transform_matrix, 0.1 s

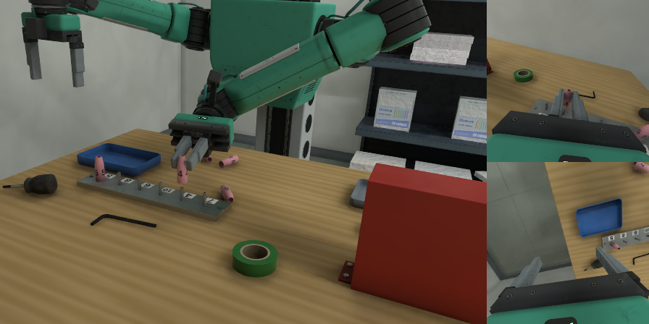R 690 -186 976, 0 0 -100, 0 100 0, 110. L 732 150 879, 94 22 -26, 23 -97 -1, 16. Camera 1299 543 1137, -84 -41 -35, -46 89 5
right matrix: -1.000 0.001 -0.002 0.690 0.001 1.000 0.000 -0.186 0.002 0.000 -1.000 0.976; gripper: 0.110
left matrix: 0.259 0.227 0.939 0.732 0.053 -0.974 0.221 0.150 0.964 -0.007 -0.264 0.879; gripper: 0.016

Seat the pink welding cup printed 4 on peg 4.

right matrix: -1.000 0.001 -0.001 0.690 0.001 1.000 -0.001 -0.187 0.001 -0.001 -1.000 0.976
left matrix: 0.253 0.227 0.941 0.732 0.057 -0.974 0.220 0.152 0.966 -0.002 -0.259 0.873; gripper: 0.000
